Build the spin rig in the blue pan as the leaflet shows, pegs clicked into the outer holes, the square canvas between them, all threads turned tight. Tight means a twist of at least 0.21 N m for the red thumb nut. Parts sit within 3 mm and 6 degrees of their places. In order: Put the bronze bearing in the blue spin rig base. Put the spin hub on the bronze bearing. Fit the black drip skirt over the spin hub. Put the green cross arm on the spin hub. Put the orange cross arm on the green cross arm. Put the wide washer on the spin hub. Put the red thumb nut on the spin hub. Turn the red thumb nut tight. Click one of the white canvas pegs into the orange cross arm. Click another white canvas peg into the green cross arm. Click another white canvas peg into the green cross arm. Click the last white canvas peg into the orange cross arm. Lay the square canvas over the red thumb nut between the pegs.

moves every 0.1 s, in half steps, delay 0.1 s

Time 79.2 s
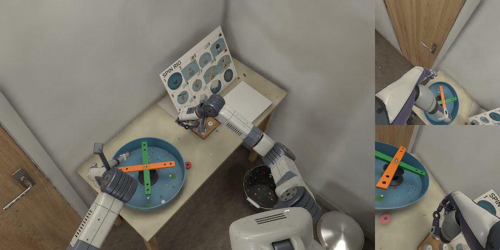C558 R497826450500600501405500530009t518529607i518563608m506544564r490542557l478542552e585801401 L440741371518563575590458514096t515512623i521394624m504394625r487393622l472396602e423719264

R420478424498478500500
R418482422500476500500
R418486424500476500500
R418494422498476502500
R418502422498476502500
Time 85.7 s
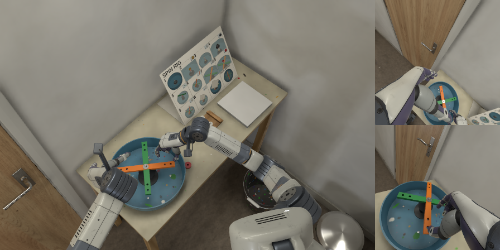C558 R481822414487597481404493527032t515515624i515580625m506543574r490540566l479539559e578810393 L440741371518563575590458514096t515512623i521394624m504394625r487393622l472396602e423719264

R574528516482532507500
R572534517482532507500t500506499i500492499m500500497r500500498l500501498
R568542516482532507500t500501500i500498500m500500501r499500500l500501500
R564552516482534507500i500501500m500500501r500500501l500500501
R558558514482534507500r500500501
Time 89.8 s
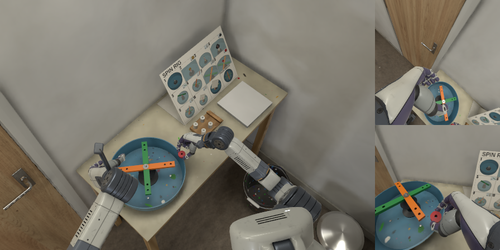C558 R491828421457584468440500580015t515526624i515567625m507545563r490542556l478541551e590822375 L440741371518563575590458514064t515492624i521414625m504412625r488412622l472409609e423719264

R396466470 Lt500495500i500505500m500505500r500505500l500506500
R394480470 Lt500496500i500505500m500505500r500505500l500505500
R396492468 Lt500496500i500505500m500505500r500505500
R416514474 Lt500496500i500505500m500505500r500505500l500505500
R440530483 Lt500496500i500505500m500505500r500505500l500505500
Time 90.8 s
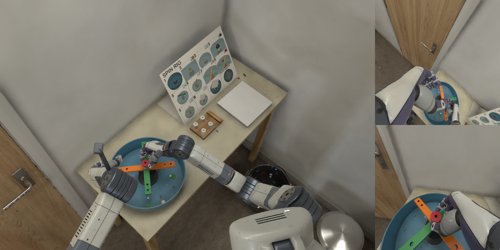C558 R456827410457584468440500580015t515526624i515567625m507545563r490543556l478542551e561820375 L440741371518563575590458514036t515480624i521430625m504428625r488427622l472427609e423719264

Lt500496500i500505500m500505500r500505500l500505500
R500500500 Lt500496500i500505500m500505500r500505500l500505500
Lt500496500i500506500m500505500r500505500l500505500
Lt500496500i500506500m500505500r500505500l500506500
Lt500496500i500506500m500505500r500505500l500506500
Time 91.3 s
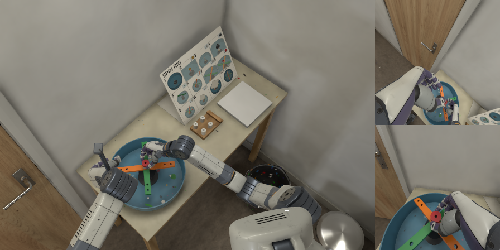C558 R456827410457584468440500580015t515526624i515567625m507545563r490543556l478542551e561821375 L440741371518563575590458514023t515474624i521438626m504435625r488435622l472434609e423719264

Lt499495500i500505500m500505500r500505500l501505500
Lt499495500m500505500r500505500
Lt500495500m500504500r500504500
Lt500495500l500501500
Lt500495500
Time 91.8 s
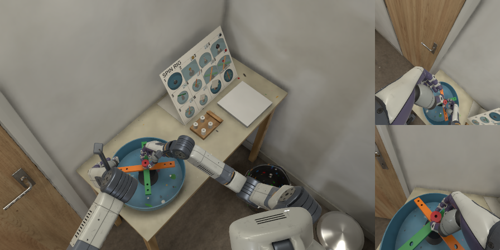C558 R456827410457584468440500580015t515526624i515567625m507545563r490543556l478542551e561821375 L440741371518563575590458514009t515468624i521444626m504443625r488443622l473441609e423719264

R500502500 Lt500498499i500501499
R498506498t502514496 Lt501493498i500504498m500502499
R498508498502500500500 Lt500498500i500499500m499500500
R498510498
R500510500 Lm500499500
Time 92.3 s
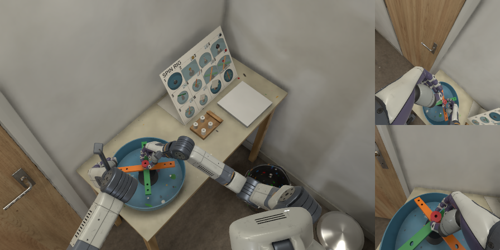C558 R456828410457584468440499580015t515527624i515567625m507545563r490543556l478542551e561821374 L440741371518563575590458514000t516461623i521447624m504445625r488444622l473442609e423719264

R500510500
R500510502
R500512500t502511498i502488497
Rt501507499i501492498
R500502500t501505499i501494499
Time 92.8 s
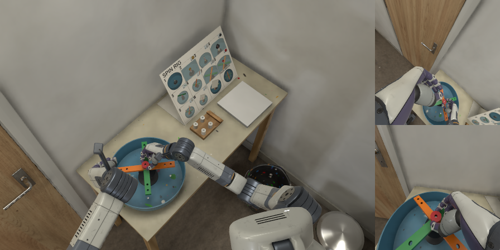C558 R456831410457585469440499580015t515527624i515568625m507545563r490543556l478542551e562821373 L440741371518563575590458514003t515462624i521444625m504444625r488444622l473442609e423719264

Rt501507498i501493498m500499501r500500501
Ri501491498
Ri501492498
Rt500503500i500497500m500501500r500500499 L506492499499502504500
Rt500499500i500501500m500501499r500500499 L518484502498502508500
Rt500497500i500503500 L534506503495506515500
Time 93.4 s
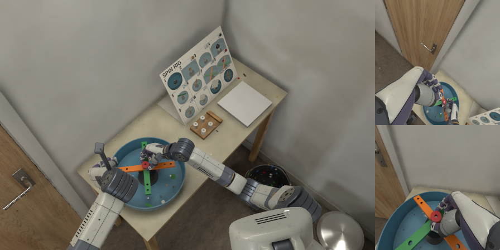C558 R456831410457584469440499580016t515526624i515569625m507545564r490543556l478542551e562821373 L440740371518564575590459513003t515462624i521444625m504444625r488444622l473442609e423719264

R500500500500498500500t500495500i500505500 L548544504493510525500
R500500500504490499500t500492500i500507500m500499504r500499502l501498502 L554572505490512530500
R498498502509482496500m500498507r500498506l500499503 L554586505489514532500
R498498502514476493500i500503500m500498507r500499505l501498506 L550590506489514534500
R498498500514474493500m500500506r500499503l500500504 L548592506489514534500
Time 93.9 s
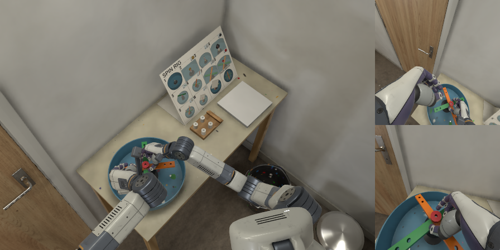C558 R456831410461587469433497574027t515518624i515576625m507544568r490541560l478541553e562820375 L453755372508573568598484506003t515462624i521444625m504444625r488444622l473442609e426717273

R500498500514474493500m500500505r500500502l500500502 L547592508491514535500
R498498498516474493500r500500502l500500502 L545596507489514534500e527514575
R498498500516474493500r500500502 L543594507489514534500e534516581
R498498498514474493500r500500502 L543596507489514534500e541524586
R500498500514474493500r500500502l500500501 L541598509489514534500
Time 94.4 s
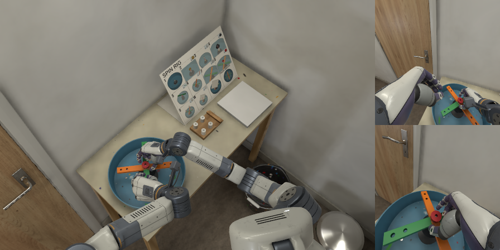C558 R456831410475593473417493555028t515517624i515576625m507543574r490541563l478540558e562816382 L464780373492579561599515493003t515462624i521444625m504444625r488444622l473442609e431721291

R500500498514474493500 L539600510489514534500
R498498500514474493500 L536598512491514535500
R498498498514474493500r500499501l501499501 L534598513491514535500e555564577
R498498500515474495500 L532598515489514534500e545594560
R498500498516474493500r500499501 L530602514489514534500e534618544
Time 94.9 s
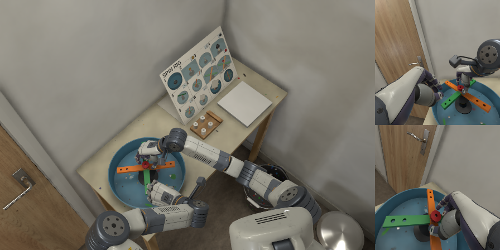C558 R456831410486597481406493533028t515517624i515576625m507543574r490541565l479539559e560811388 L473806376474579555587544478003t515462624i521444625m504444625r488444622l473442609e445733313

R498498498514476493500 L521602519489514534500e529620527
R498498498514474493500 L514602521489514534500e547594530
R498498498514474493500 L505588526493510525500e553554531
R500500498514474493500 L493570531497506514500e544526526
R500498498514476493500 L484554529499502506500e528520514
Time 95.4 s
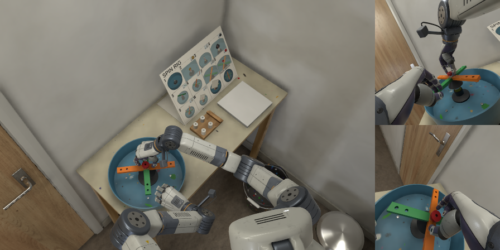C558 R456830410496600492400497509028t515517624i515576625m507543574r490540566l479539560e558807392 L476831382458574552569564465003t515462624i521444625m504444625r488444622l473442609e456758323

R498500498514476493500 L481540523e517514508
R498498498509484496500 L487522514e504508501
L495508505e500502500
hold
hold
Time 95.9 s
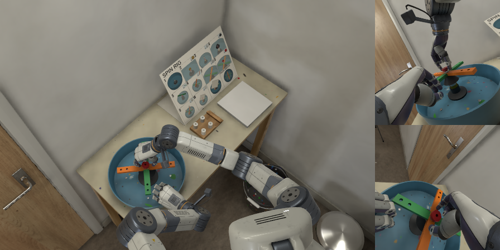C558 R456831410501600500400501495028t515517624i515576625m507543574r490540566l479539560e556804394 L473838386457574552568564464003t515462624i521444625m504444625r488444622l473442609e460761325

R514500521500496500500
R529500537500490500500
R542500531500490500500
R545502509500490500500i500498500
R540502486500488500500i500496500
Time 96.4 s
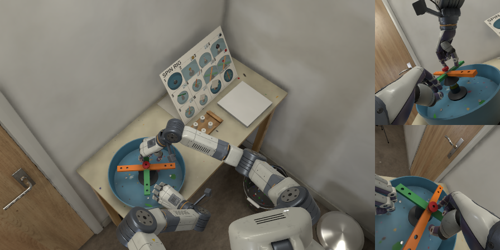C558 R463830415500600500401500489029t515517624i514580626m507543574r490540566l479539560e560803396 L473838387457574552568564464003t515462624i521444625m504444625r488444622l473442609e460761325

R527502469500488500500i501495500
R507502457500488500500i502494500
R487502456498488500500
R467502471498488498500i501502500
R457502493500488498500i501503500
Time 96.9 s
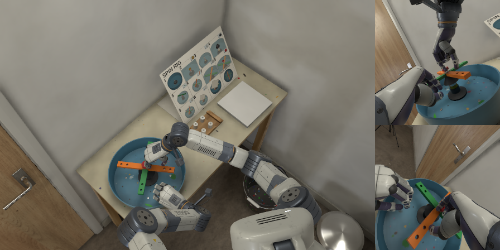C558 R466830408500600500402500480026t515517624i515573625m507543574r490540566l479539560e565805396 L473838386457574552568564464003t515462624i521444625m504444625r488444622l473442609e460761325

R460502516500488500500i500505500
R470500535500490500500i499507500
R491500545500490500500i498506500
R511502545500490500500i498502500
R530502533502490500500
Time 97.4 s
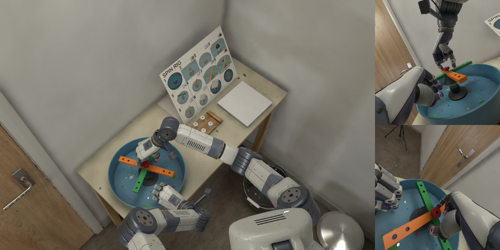C558 R459831413501600500405501469030t515517624i516581625m507543574r490540566l479539560e555801397 L473838386457574552568564464003t515462624i521444625m504444625r488444622l473442609e460761325

R541502517502492500500i499495500
R540502492500490500500i500493500
R531502470498488500500i502490500
R509502455498486498500i503490500
R488502450500486498500i502496500
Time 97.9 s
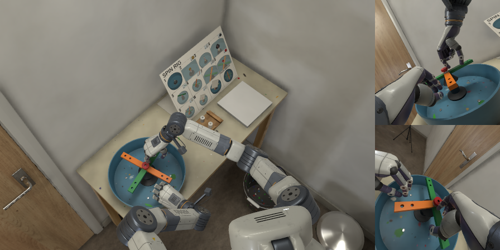C558 R467831414500600500408500461026t515517624i514573625m507543574r490540566l479539560e561801399 L473838387457574552568564464003t515462624i521444625m504444625r488444622l473442609e460761325

R467502471500488500500i501501501
R457504491500488500500i500504501
R461502518500488500500i500505501
R472502535500490500500i499508501
R491500545500492500500i498506500
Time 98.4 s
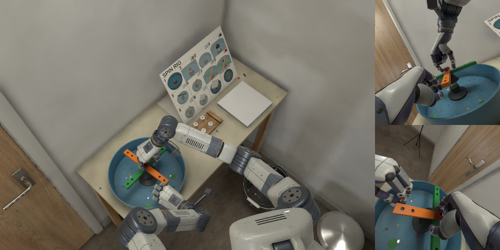C558 R459831411500600500413500451027t515517624i517576626m507543574r490540566l479539560e553799397 L473838386457574552568564464003t515462624i521444625m504444625r488444622l473442609e460761325

R511502545500492500500
R530502533500490500500i498497499
R540502515502490500500i499494499
R539502492502490498500i501491500
R531502470500488498500i502488500
